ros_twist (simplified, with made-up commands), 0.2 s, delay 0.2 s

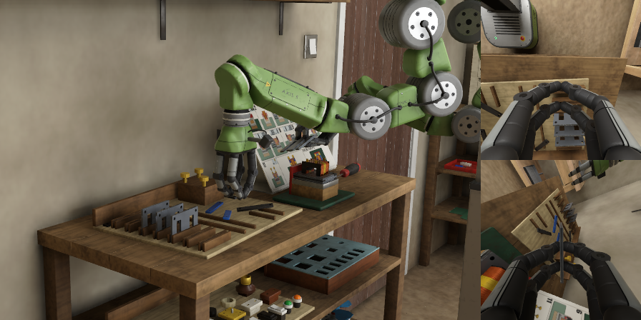R 410 82 185, 25 86 -45, 41 33 85, 0, tips 19 -6 145, 18 8 145, -18 8 146, -18 -6 146. L 331 496 136, -1 0 -100, 0 100 0, 0, tips 18 7 146, 18 -6 146, -18 -7 146, -18 6 146. Base. Camera -532 1642 536, 58 -78 -22, -80 -60 2

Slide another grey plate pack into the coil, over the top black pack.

right_twist: {linear: {x: -0.002, y: -0.200, z: -0.025}, angular: {x: 0.60, y: -0.54, z: 0.57}}
right_gripper: {position: 0.000}
right_thumb: {thumb_x: 0.000, thumb_y: 0.000, thumb_z: 0.000}
right_index: {index_x: 0.000, index_y: 0.000, index_z: 0.000}
right_middle: {middle_x: 0.000, middle_y: 0.000, middle_z: 0.000}
right_ring: {ring_x: 0.000, ring_y: 0.000, ring_z: 0.000}
left_twist: {linear: {x: 0.000, y: 0.000, z: 0.000}, angular: {x: 0.00, y: 0.00, z: 0.00}}
left_gripper: {position: 0.000}
left_thumb: {thumb_x: 0.000, thumb_y: 0.000, thumb_z: 0.000}
left_index: {index_x: 0.000, index_y: 0.000, index_z: 0.000}
left_middle: {middle_x: 0.000, middle_y: 0.000, middle_z: 0.000}
left_ring: {ring_x: 0.000, ring_y: 0.000, ring_z: 0.000}
cmd_vel: {linear: {x: 0.000, y: 0.000}, angular: {z: 0.00}}
